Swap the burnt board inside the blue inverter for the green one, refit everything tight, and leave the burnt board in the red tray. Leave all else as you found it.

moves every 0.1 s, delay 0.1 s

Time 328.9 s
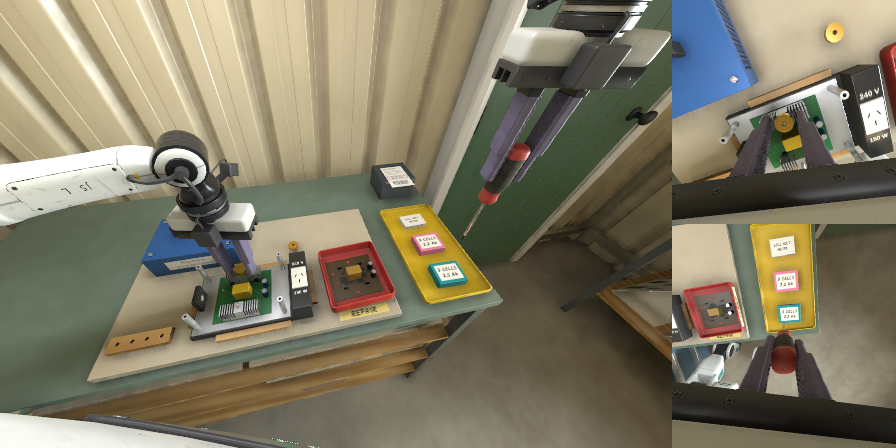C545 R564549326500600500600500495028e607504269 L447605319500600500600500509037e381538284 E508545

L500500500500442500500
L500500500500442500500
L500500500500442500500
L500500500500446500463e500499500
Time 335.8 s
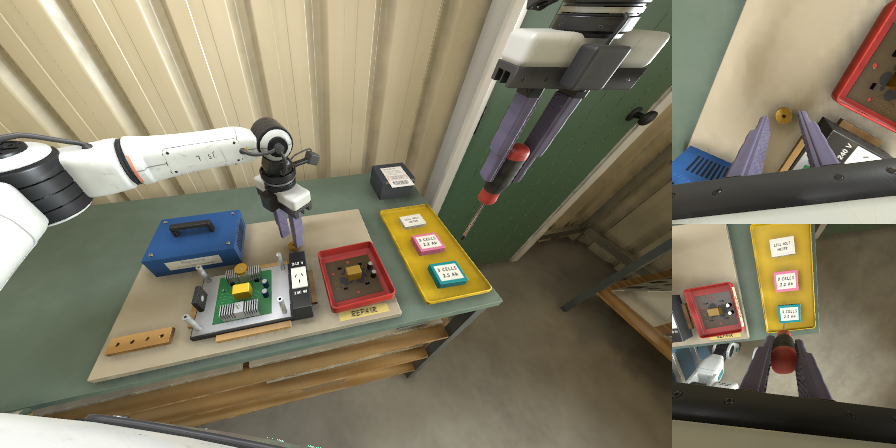C545 R564549326500600500600500495028e607504269 L470610346500600500576500435042e409537304 E508545

L500508500
L500516500
L501518500
L501514500
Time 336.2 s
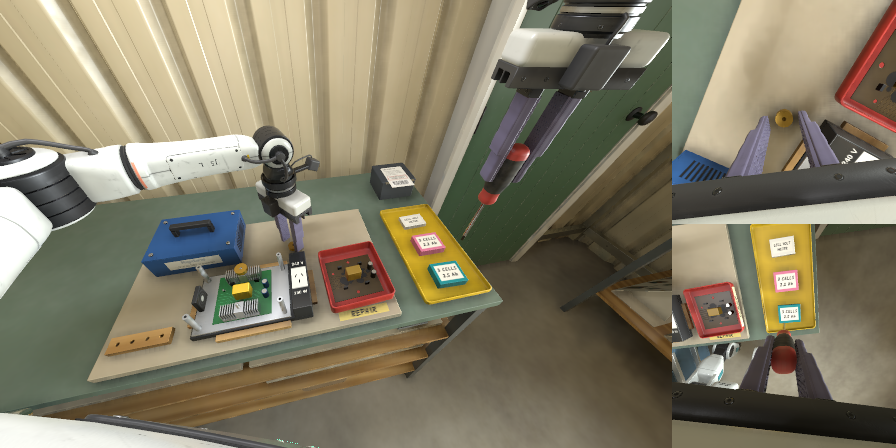C545 R564549326500600500600500495028e607504269 L470615346500600500576500435042e409539304 E508545

L500508500
L500503501501500499500
L500500500
L500500500500500500460
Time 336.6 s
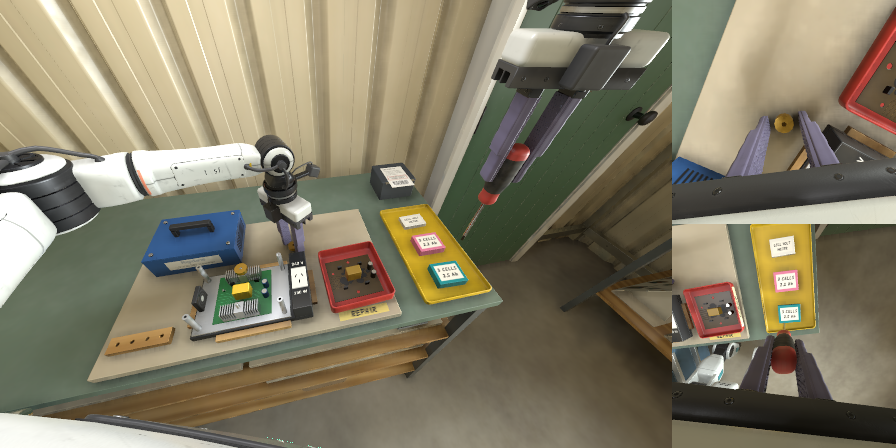C545 R564549326500600500600500495028e607504269 L471618346500600500576500435042e409541304 E508545

L500500500500500500460
L500500500500500500460
hold
L500499500500500500474
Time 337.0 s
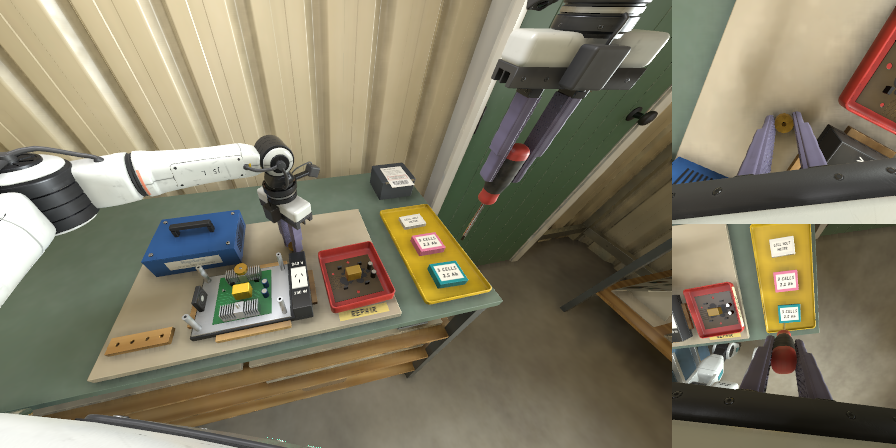C545 R564549326500600500600500495028e607504269 L471618346500600500576500435026e409541304 E508545

hold
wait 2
L500483500
L500466500
L500460500
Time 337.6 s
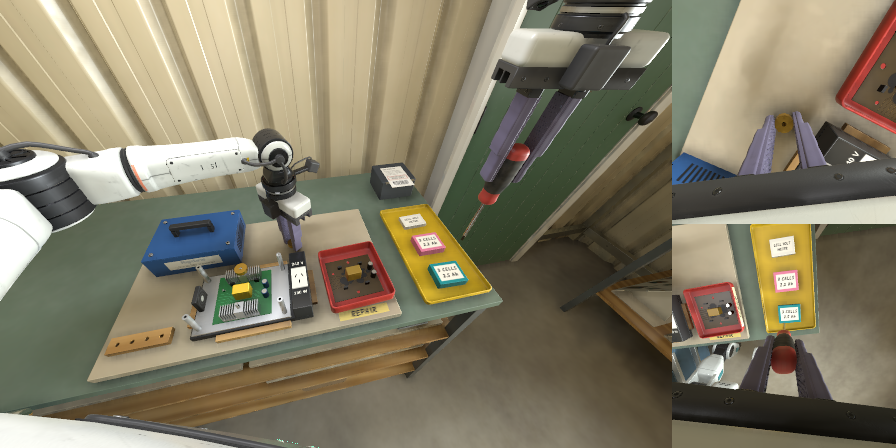C545 R564549326500600500600500495028e607504269 L471612347501600501576500435026e409540304 E508545

L499462498499499500500
L497466495499494500500
L496471489500487500500
L491481477500473501500
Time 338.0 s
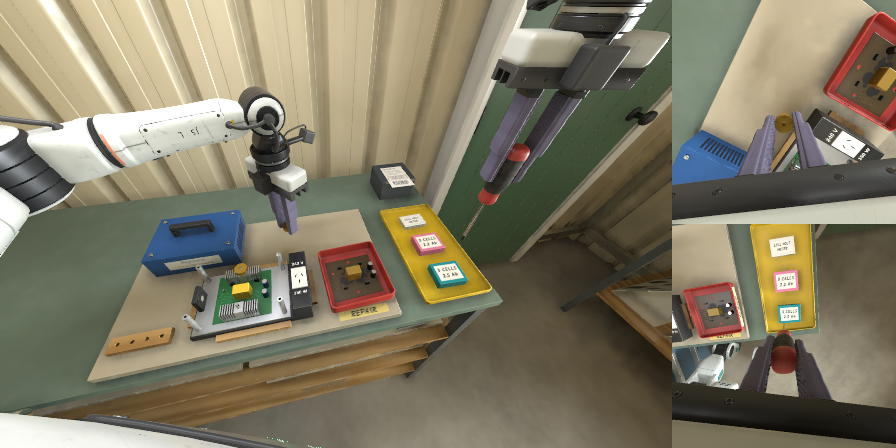C545 R564549326500600500600500495028e607504269 L470596345501600500580500441026e407533304 E508545

L486491465500459501500
L483497459499451500500e471496483
L482499456499448499500e472494481
L482500455499447500500
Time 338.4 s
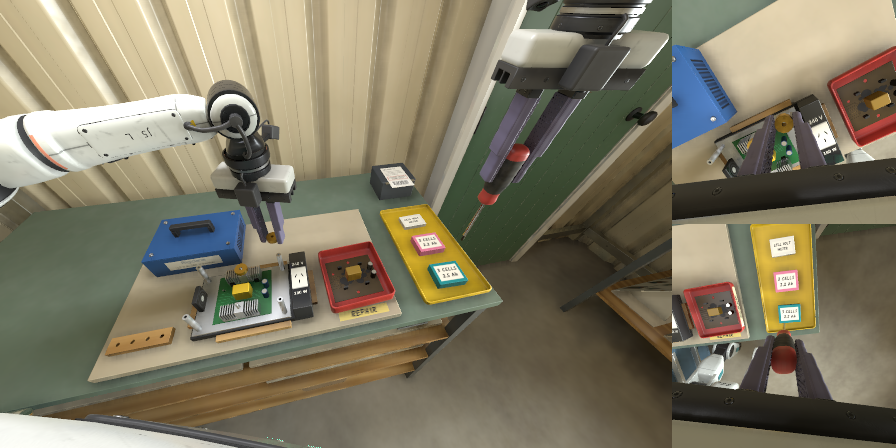C545 R564549326500600500600500495028e607504269 L464593329500600501600500500026e397530298 E508545

L482501455499447500500
L482500455499447500500
L482501456498448500500
L485504462498455500500
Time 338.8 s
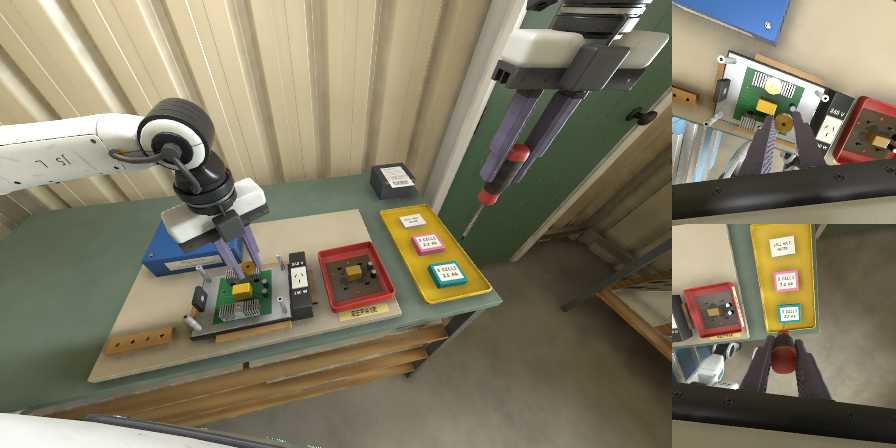C545 R564549326500600500600500495028e607504269 L456593310500600502569499572026e385529288 E508545

L489508471499465500500
L493513483499480500500
L497516493499492500500
L500510498
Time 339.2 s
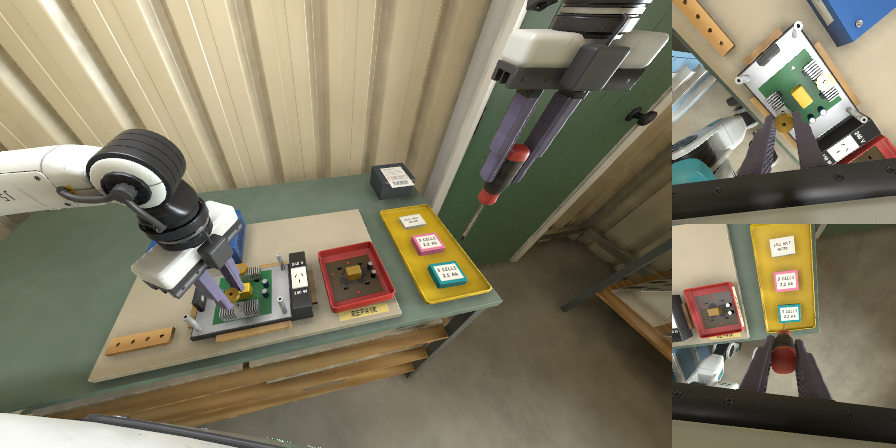C545 R564549326500600500600500495028e607504269 L451597299500600501532500595026e379531281 E508545

L501503500
L500500500
hold
L500501500
L500504500
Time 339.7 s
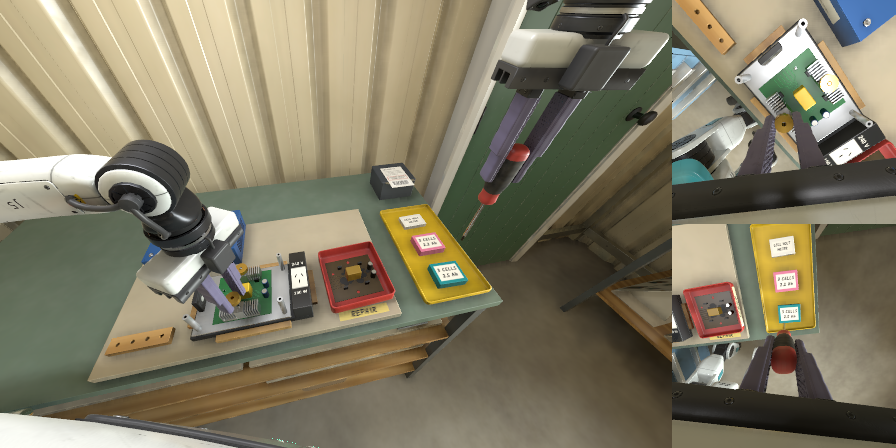C545 R564549326500600500600500495028e607504269 L451599299500600500531500595026e378532281 E508545

L500507500
L499507500
L499507500
L500506500e500500500
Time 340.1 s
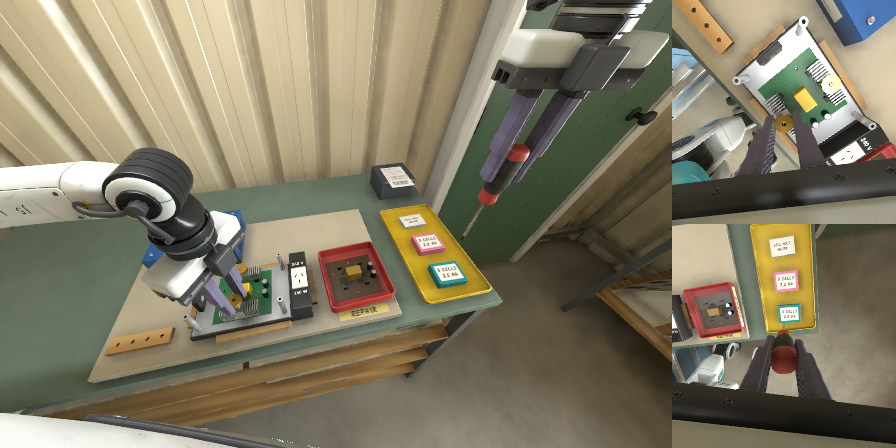C545 R564549326500600500600500495028e607504269 L451601299500600500531500595026e378533281 E508545

L500505500e500499500
L500503500e500500500
hold
hold
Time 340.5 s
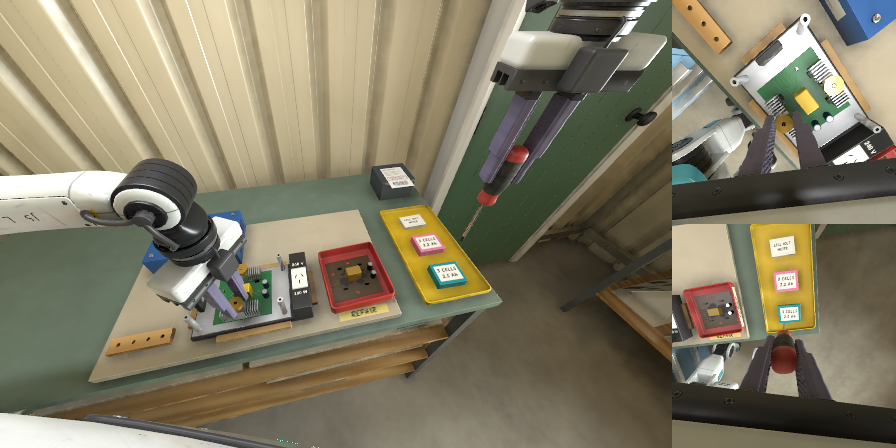C545 R564549326500600500600500495028e607505269 L451604299500600500531500595026e378534281 E508545

hold
L500502500
L500505500500504500500
L500504500500525500500
L500501500500547500500
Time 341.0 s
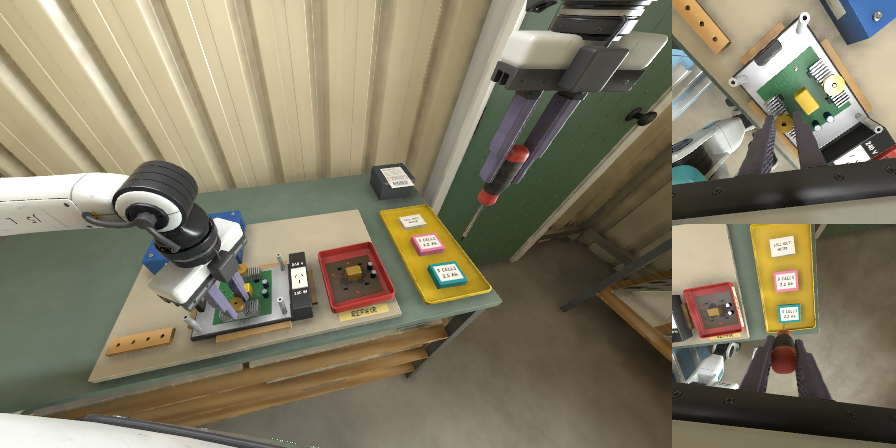C545 R564549326500600500600500495028e607504269 L451605299500600500538500592026e378534281 E508545

L500502500500556500500e501498500
L500502500500558500500
L500502500500558500500
L500501500500558500500
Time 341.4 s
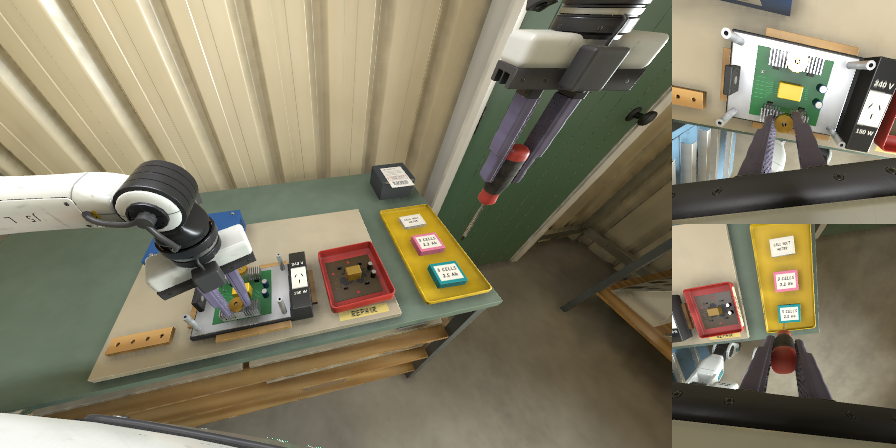C545 R564549326500600500600500495028e607504269 L451604299500600500595500532026e378534281 E508545

L500501500500559500500
L500502500500559500500e502499501
L500502500500558500500
L500502500500558500500
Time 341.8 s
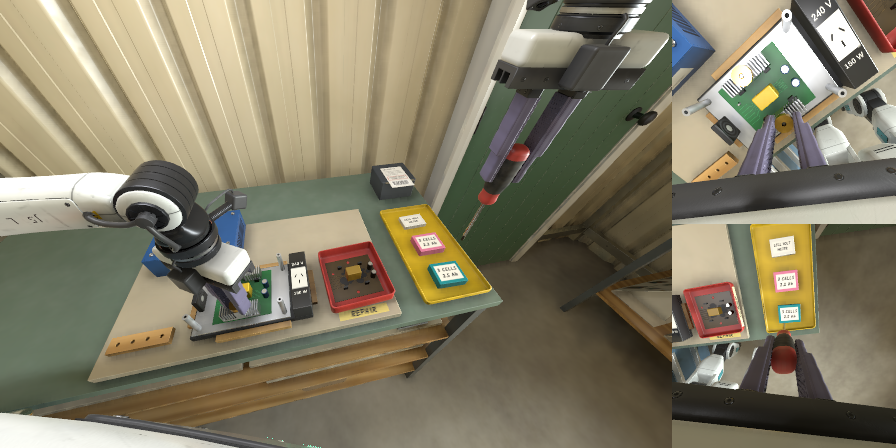C545 R564549326500600500600500495028e607504269 L452605299500600500590500456026e378534281 E508545

L500501500500558500500
L500501500500558500500e501498500
L500501500500558500500
L500501500500558500500
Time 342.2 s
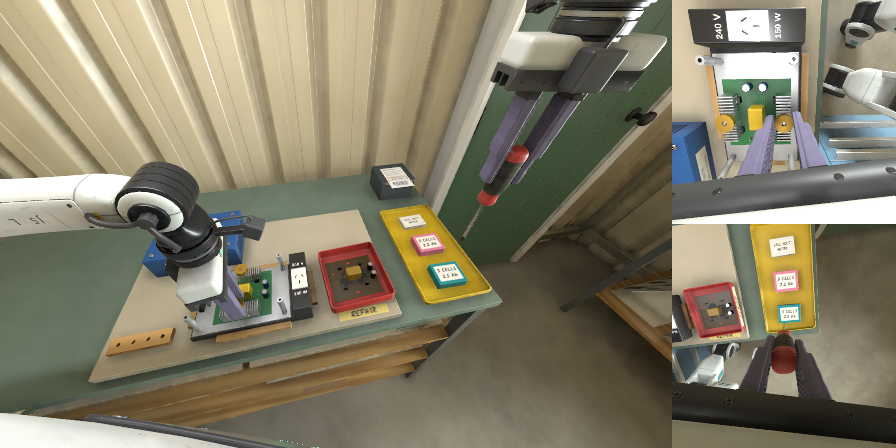C545 R564549326500600500600500495028e607504269 L452604299500600500512500401026e379533281 E508545

L500502500500558500500
L500502500500558500500e499499500
L500502500500558500500
L500502500500558500500
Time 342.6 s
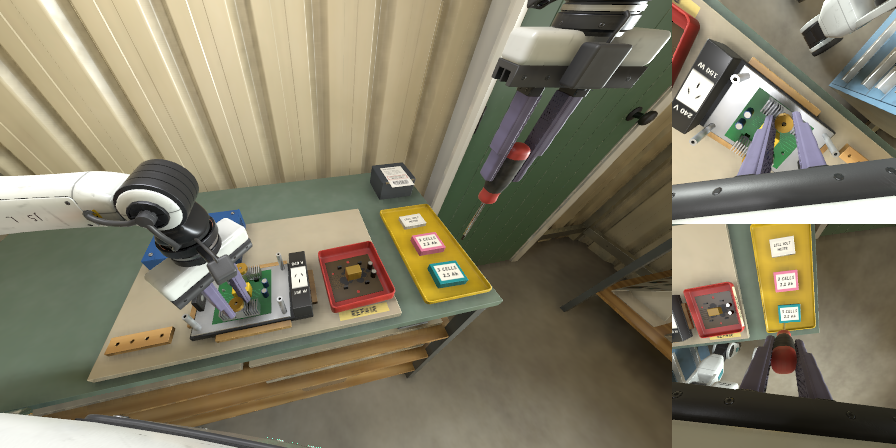C545 R564549326500600500600500495028e607504269 L452604299500600500439500421026e379534281 E508545

L500502500500558500500
L500501500500558500500e500499500
L500501500500558500500
L500502500500559500500
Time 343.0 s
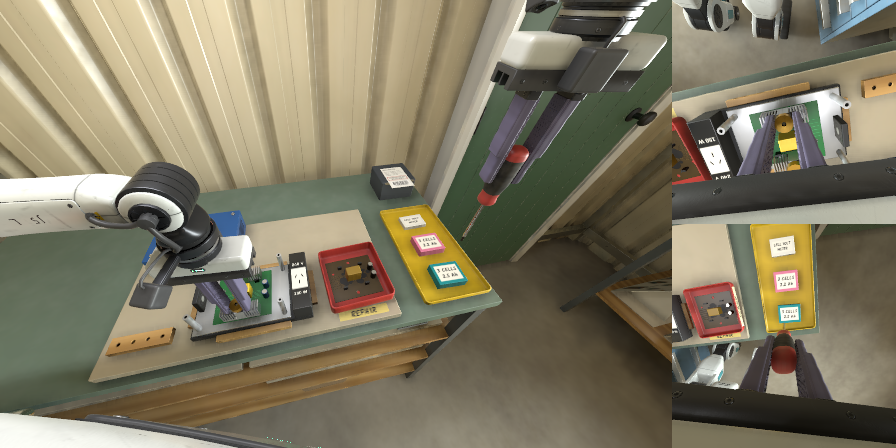C545 R564549326500600500600500495028e607505269 L451605299500600500400500509026e379534281 E508545

Re499500500 L500502500500559500500e499498499
L500502500500554500511
L500502500500533500500
L500502500500511499500
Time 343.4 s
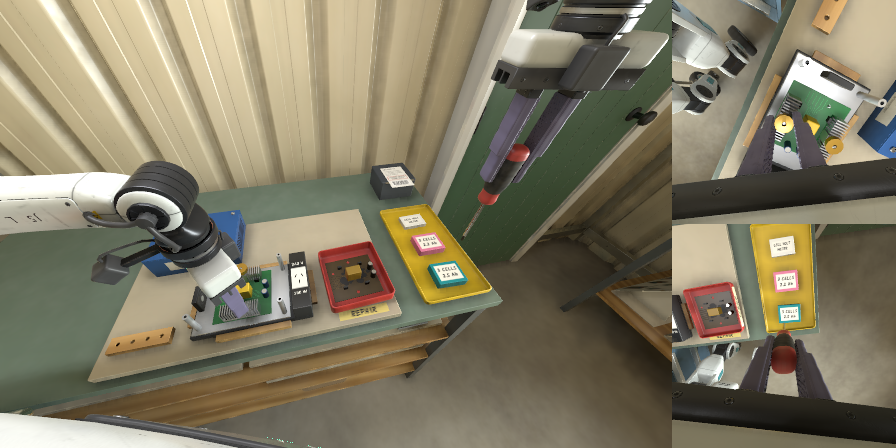C545 R564549326500600500600500495028e607504269 L451604299500600500434500575026e379533281 E508545

hold
L500499500500496500500
L500498500500475501500
L500498501500453500500
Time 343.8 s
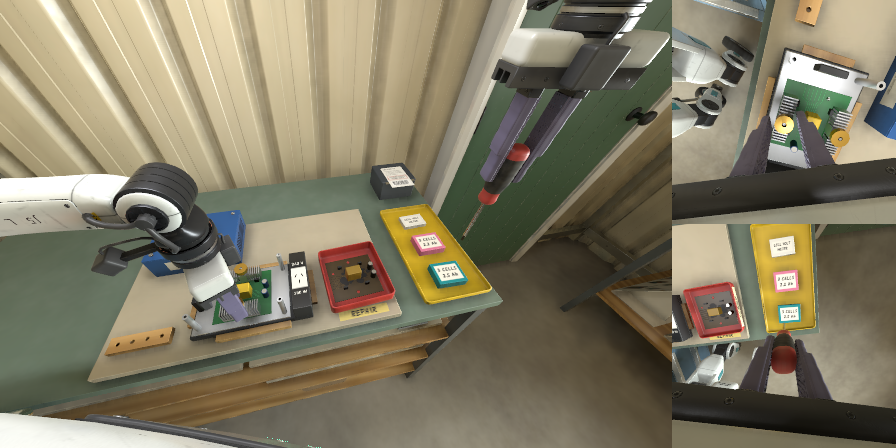C545 R564549326500600500600500495028e607504269 L451605299500600500436500576037e378533281 E508545

L500499500500444500500e500499500
L500500500500442500500
L501500500500442500500
L500500500500442500500e501498500
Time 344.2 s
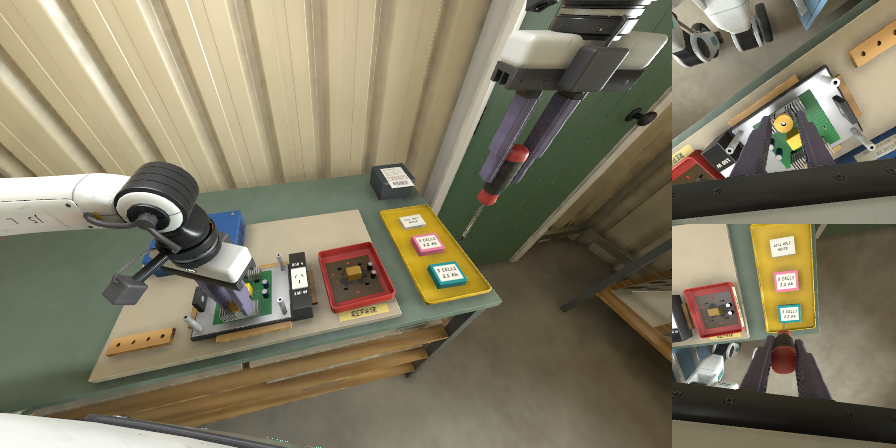C545 R564549326500600500600500495028e607504269 L451605299500600500400500502037e379534281 E508545

L500500500500442500500
L500499500500442500500
L500500500500442500500
L500501500500442500500
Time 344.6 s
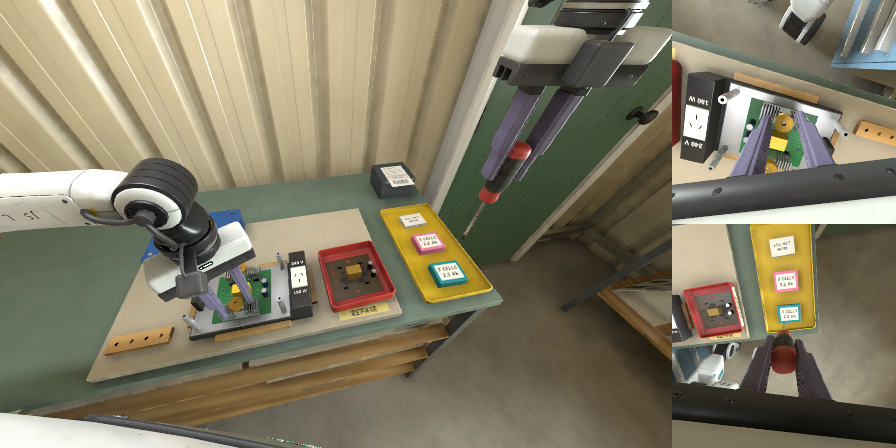C545 R564548326500600500600500495028e607504269 L451604299500600500427500431037e379533281 E508545

L500500500500442500500e500498500
L500500500500442500500
L500500500500442500500
L500500500500442500500
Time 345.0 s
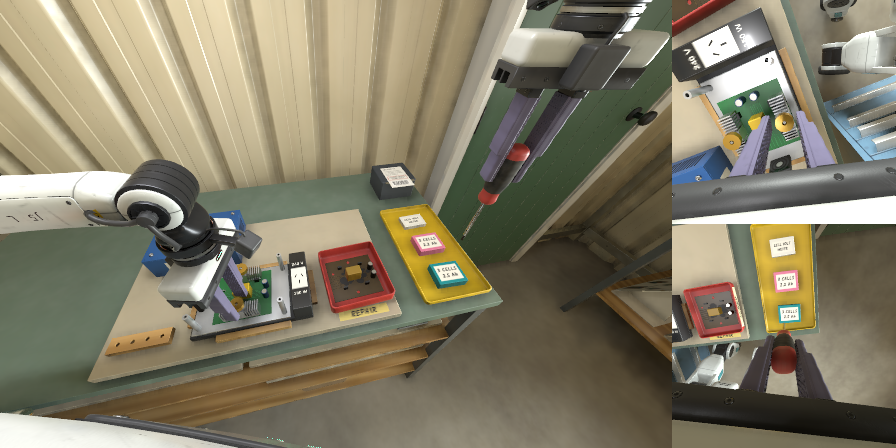C545 R564549326500600500600500495028e607504269 L451605299500600500519500402037e379534282 E508545

L500500500500442500500e499498499
L500500500500442500500
L500500500501442500500
L500500499500442500500
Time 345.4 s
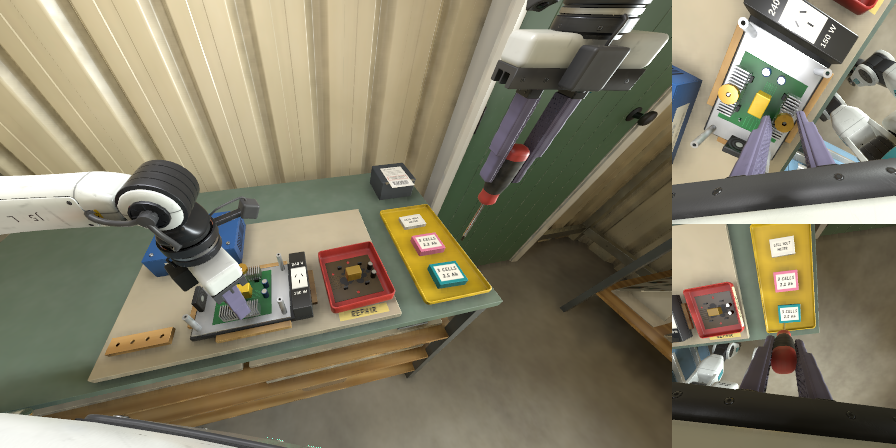C545 R564549326500600500600500495028e607504269 L451604299500600499582500443037e379533281 E508545

L500500500500442500500e500499500
L500500500500442500500
L500500500500442500500
L500500500500442500500e501499500
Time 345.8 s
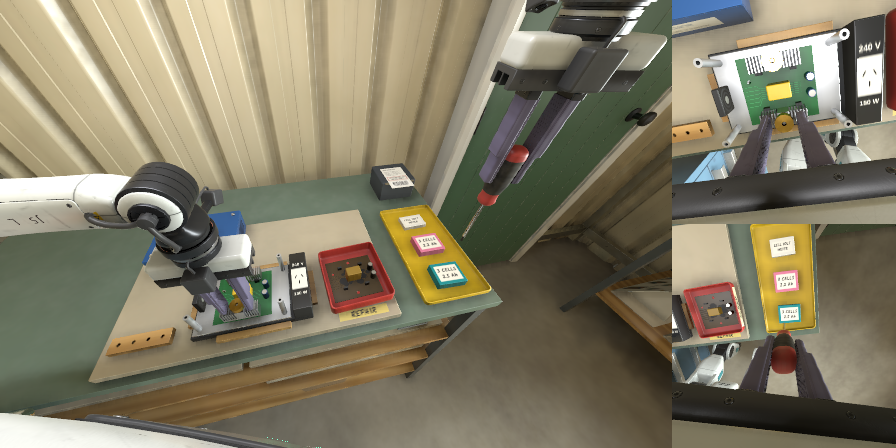C545 R564550326500600500600500495028e607504269 L451605299500600500596500528037e378534281 E508545

L500500500500442500500
L500500500500446500463
L500500500500467500500
L500500500500489500500
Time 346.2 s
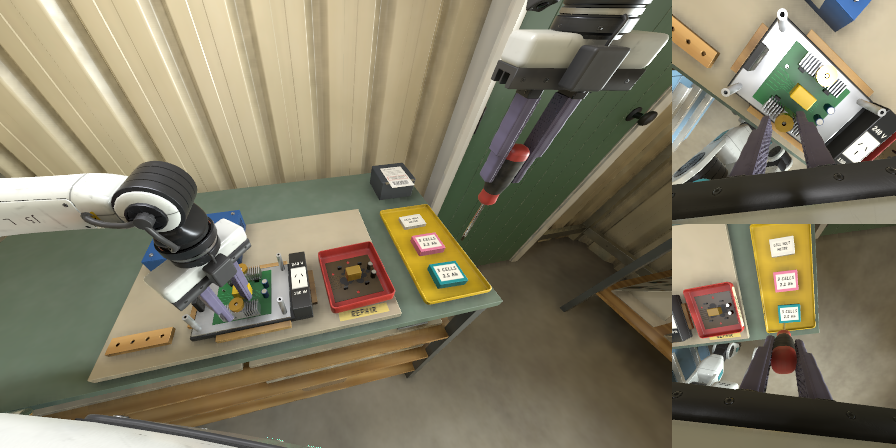C545 R564549326500600500600500495028e607504269 L451605299500600500535500594037e378534281 E508545

L500500500
hold
hold
L500500500500504500500
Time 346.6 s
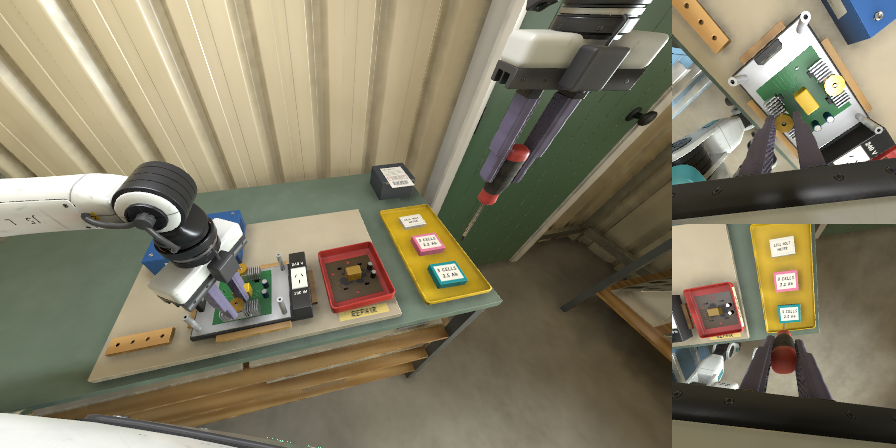C545 R564549326500600500600500495028e607504269 L451605299500600500531500595025e378534281 E508545

L500500500500524500500
Re500501500 L500500500500547500500e501497501
L500500500500556500500
L500500500500558500500
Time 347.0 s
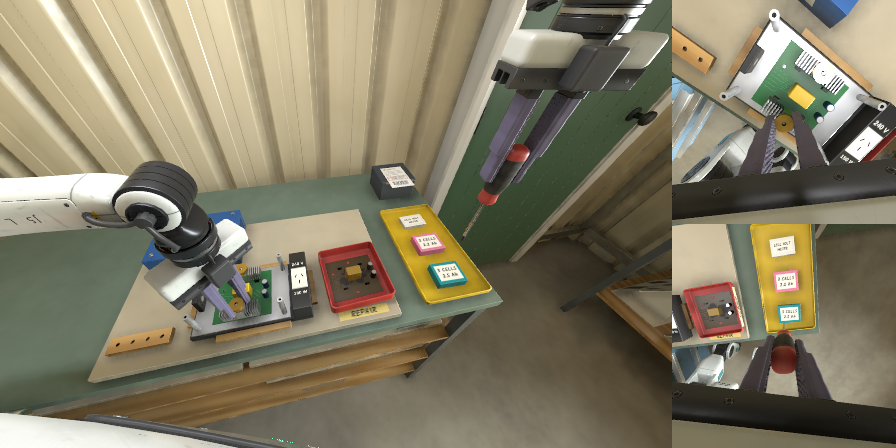C545 R564549326500600500600500495028e607504269 L451604299500600500572500570025e378533281 E508545

L500500500500558500500
L500500500500558500500e501499501
L500500500500558500500
L500500500500558500500
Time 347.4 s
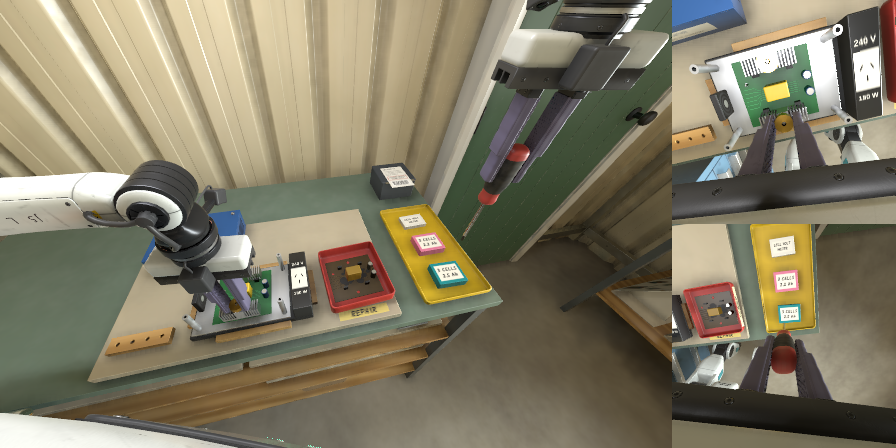C545 R564549326500600500600500495028e607504269 L451605299500600500600500499025e378534281 E508545

L500500500500558500500e500498500
L500500500501558500500
L500500500501558500500
L500500500500558500500
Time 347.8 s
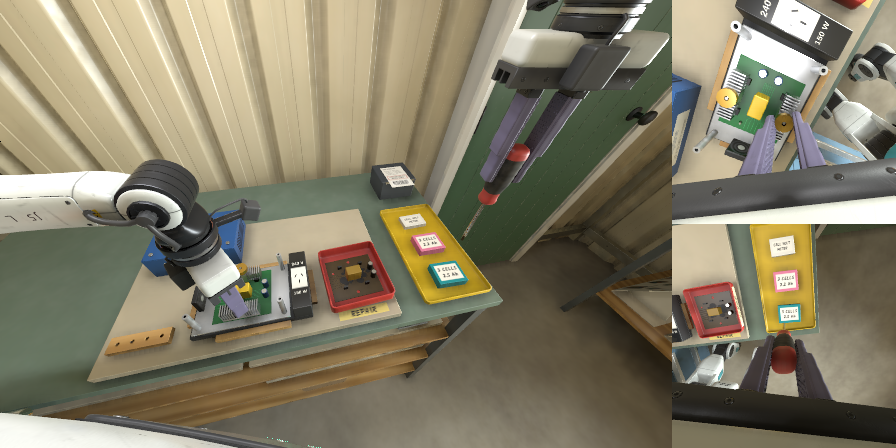C545 R564549326500600500600500495028e607504269 L451604299500600500563500422025e379533281 E508545

L499500500500558500500e500497499
L500500500500558500500
L500500500500558500500
L500500500500559500500
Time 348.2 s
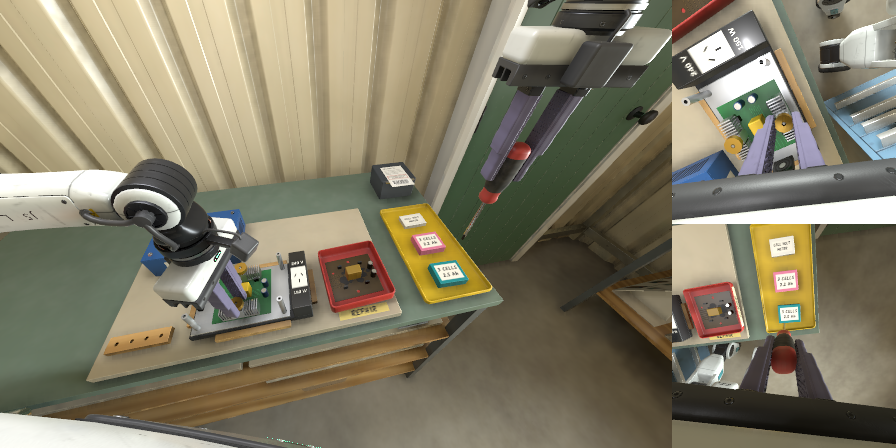C545 R564548326500600500600500495028e607504269 L451604299500600500468500405024e378533281 E508545

L500500500500558500500
L500500500500558500500e500498500
L500500500500558500500
L500500500500558500500
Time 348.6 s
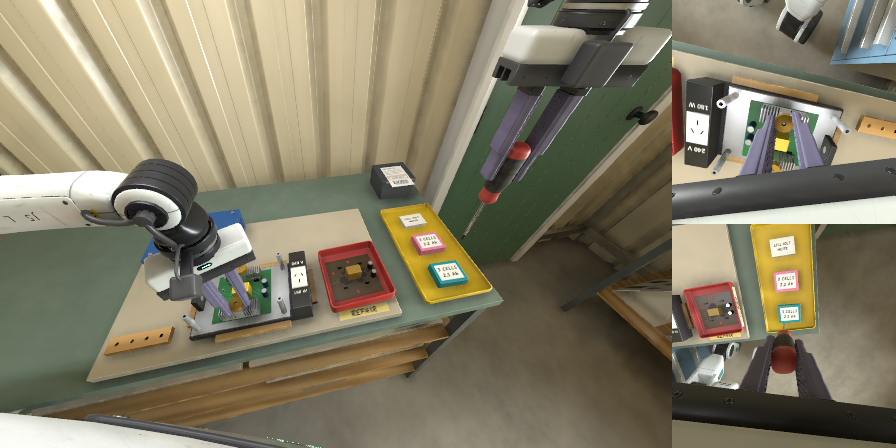C545 R564549326500600500600500495028e607504269 L451605299500600500406500465024e378533281 E508545

L500500500500558500500
L500500500500558500500e500498500
L500500500500558500500
L500500500500554500500
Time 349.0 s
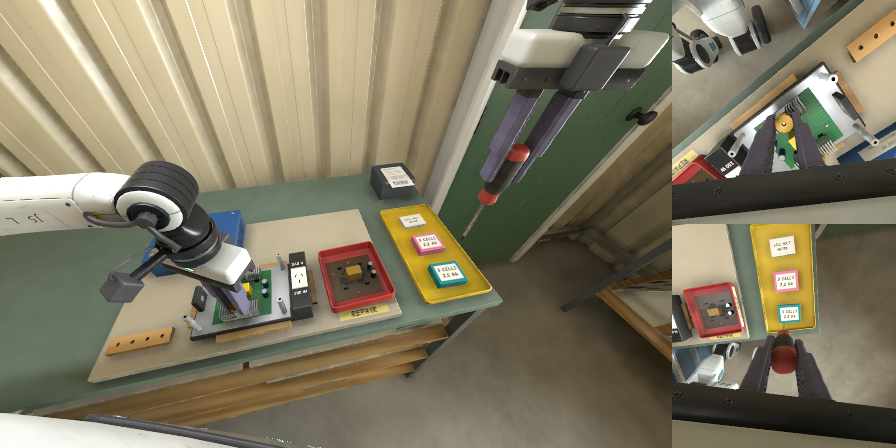C545 R564549326500600500600500495028e607504269 L451604299500600500409500541024e379533281 E508545

L500500500500534500500
L500500500500512500500
hold
hold
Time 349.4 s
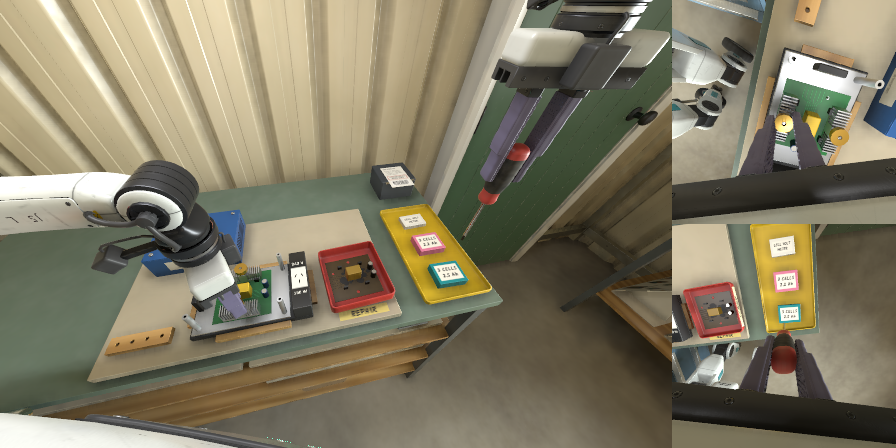C545 R564549326500600500600500495028e607504269 L451604299500600500442500581024e379534281 E508545

L500500500500500500513
hold
hold
hold
L500500500500496500500
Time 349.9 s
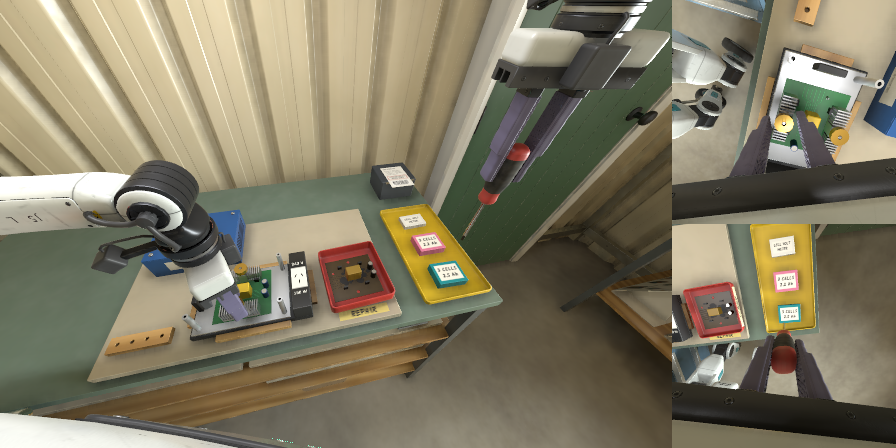C545 R564549326500600500600500495028e607504269 L451604299500600500442500581037e379534281 E508545

L500500500500475500500
L500500500500453500500e500498500
L500500500500444500500
L500500500500442500500
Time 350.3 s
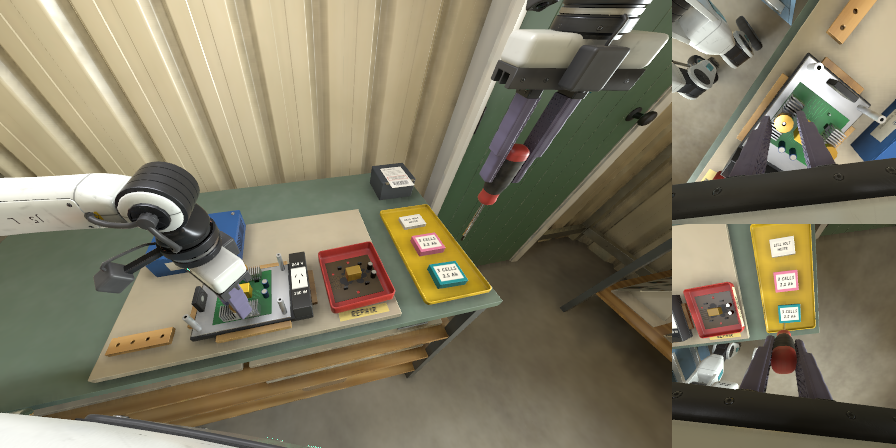C545 R564549326500600500600500495028e607504269 L451605299500600500406500535037e379534281 E508545

L500500500500442500500e499499499
L500500500500442500500
L500500500500442500500
L500500500500442500500
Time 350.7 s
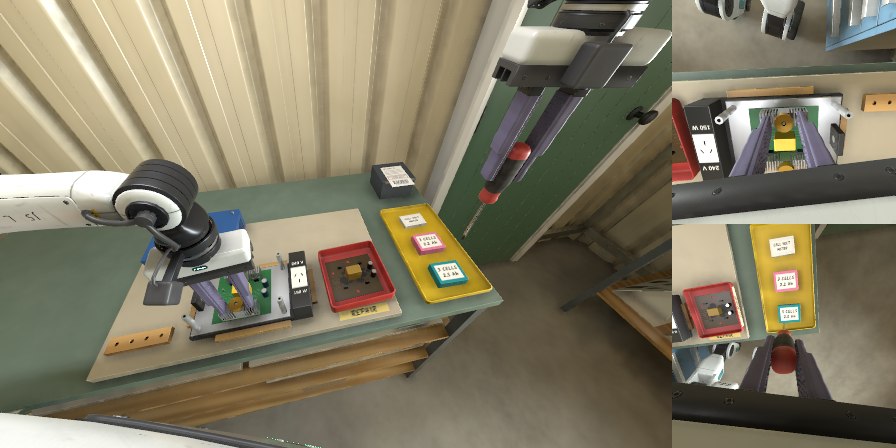C545 R564548326500600500600500495028e607504269 L451604299500600500409500459037e379533281 E508545

L500500500500442500500e500497500
L500500500500442500500
L500500500500442500500
L500500500500442500500
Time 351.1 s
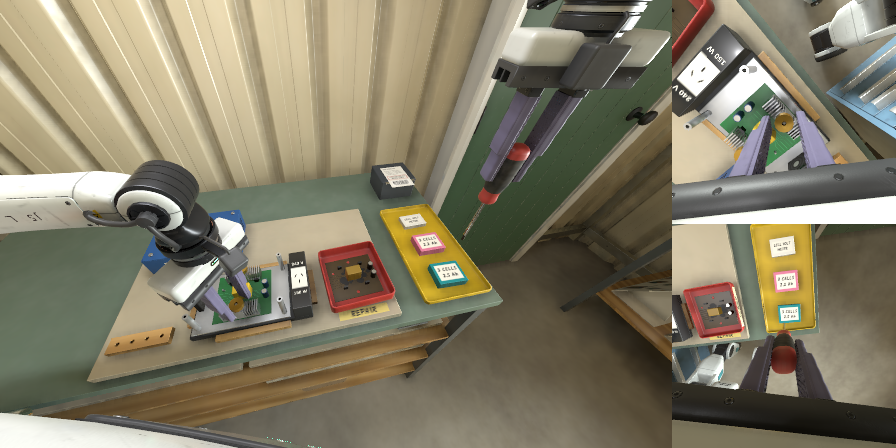C545 R564549326500600500600500495028e607504269 L451604299500600500474500403037e379533281 E508545

L500500500500442500500
L500500500500442500500e498499499
L500500500500442500500
L500500500500442500500
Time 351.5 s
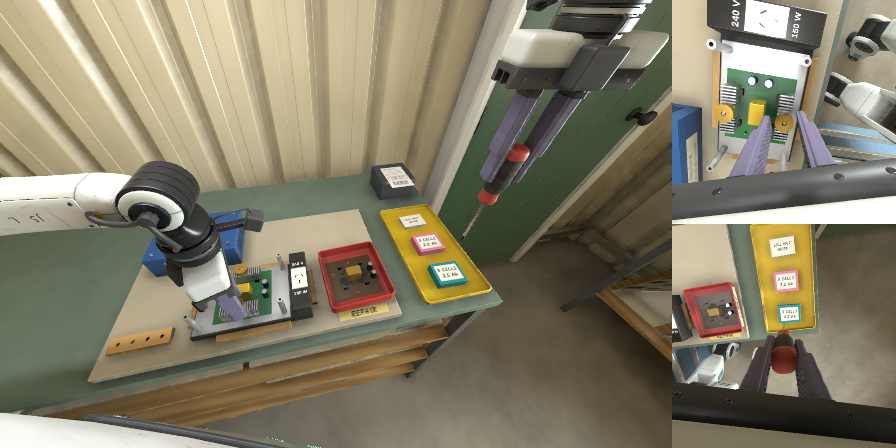C545 R564549326500600500600500495028e607505269 L451605299500600500559500419037e379534281 E508545

L500500500500442500500e499499499
L500500500500442500500
L500500500500442500500
L500500500500442500500
